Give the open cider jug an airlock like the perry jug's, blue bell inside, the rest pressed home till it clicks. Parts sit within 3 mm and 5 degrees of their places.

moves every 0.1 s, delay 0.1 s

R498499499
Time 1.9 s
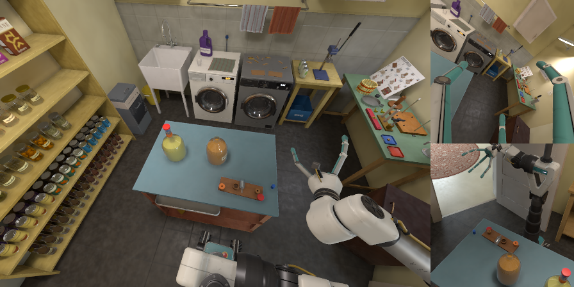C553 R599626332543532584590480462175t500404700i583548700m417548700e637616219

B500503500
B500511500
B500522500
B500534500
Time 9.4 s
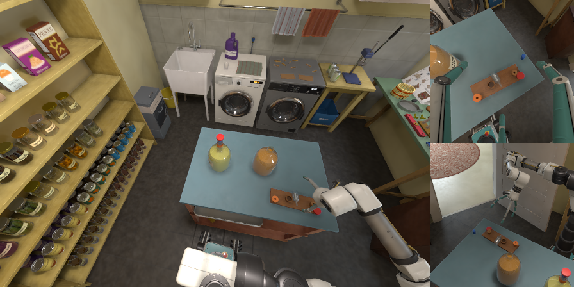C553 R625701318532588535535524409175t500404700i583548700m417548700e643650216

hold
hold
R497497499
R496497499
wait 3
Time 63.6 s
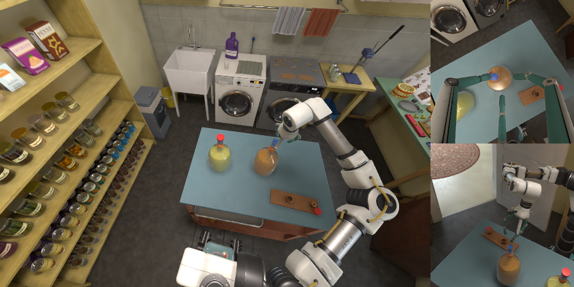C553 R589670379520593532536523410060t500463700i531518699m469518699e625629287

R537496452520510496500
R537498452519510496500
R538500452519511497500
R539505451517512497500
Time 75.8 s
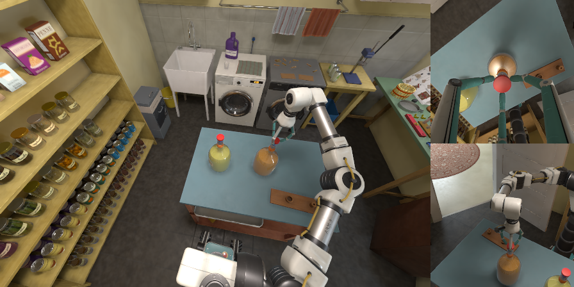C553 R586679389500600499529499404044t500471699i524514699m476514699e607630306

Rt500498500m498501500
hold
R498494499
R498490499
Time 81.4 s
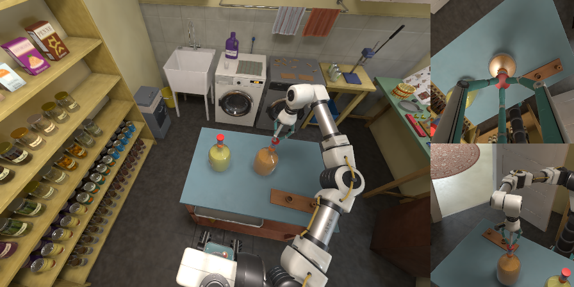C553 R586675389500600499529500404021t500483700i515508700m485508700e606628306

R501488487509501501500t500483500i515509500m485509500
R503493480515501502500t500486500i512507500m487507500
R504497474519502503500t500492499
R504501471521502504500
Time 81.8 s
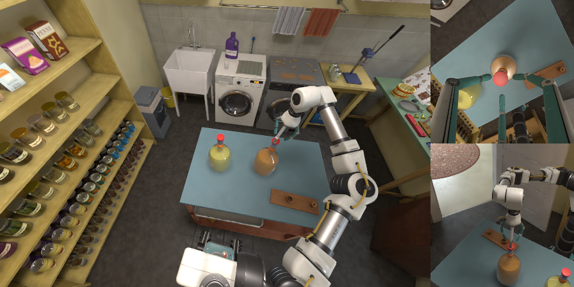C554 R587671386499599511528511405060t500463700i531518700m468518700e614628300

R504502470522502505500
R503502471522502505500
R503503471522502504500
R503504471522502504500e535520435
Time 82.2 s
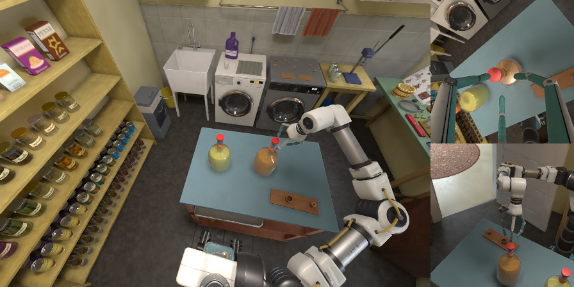C553 R588672378495593537524537410063t500462699i533519700m467519700e630635281

R503504471523501504500
R503504471522501504500
R503504472522501504500
R502503475519502504500
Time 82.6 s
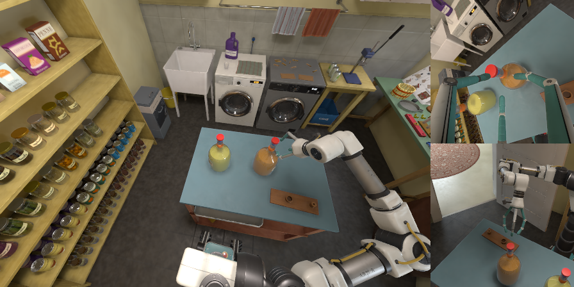C553 R589673371492580560520560423063t500462699i533519700m467519700e641641260

R501503478517501503500
R500502484512501502500
R499501489508500501500
R499500494504500501500
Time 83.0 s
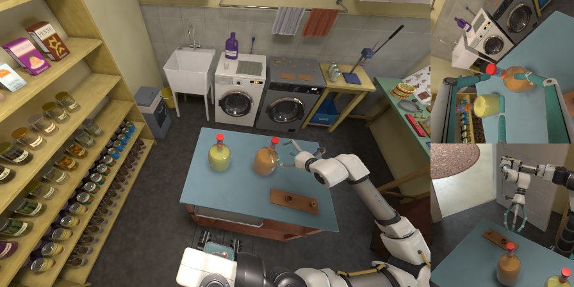C553 R590673365491567574517574435063t500462699i533519700m467519700e644647242

hold
hold
R498499499
hold
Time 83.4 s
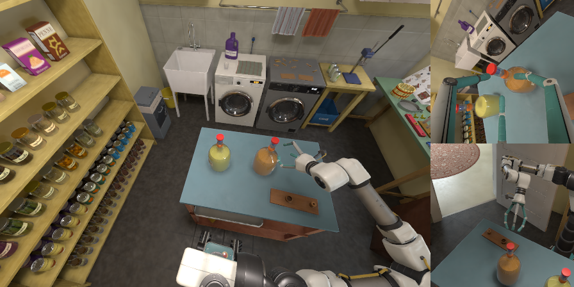C553 R590673365491565576517576437063t500462699i533519700m467519700e645647239

hold
hold
hold
hold
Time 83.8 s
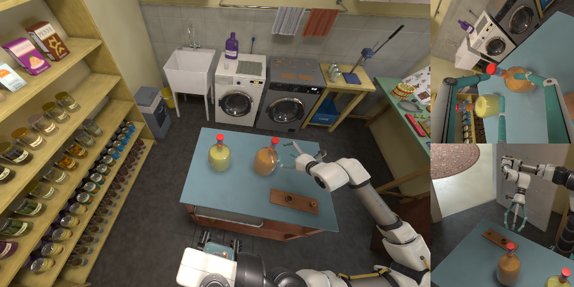C553 R590673365491565576517576437063t500462699i533519700m467519700e645647239

hold
hold
hold
hold
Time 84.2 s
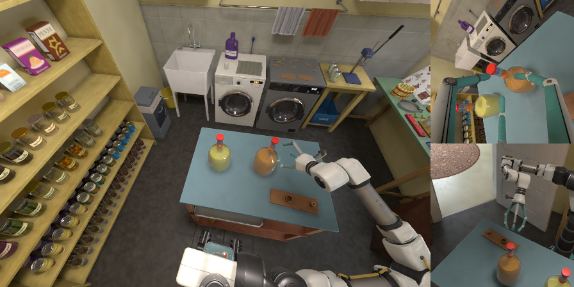C553 R590673365491565576517576437063t500462699i533519700m467519700e645647239

done
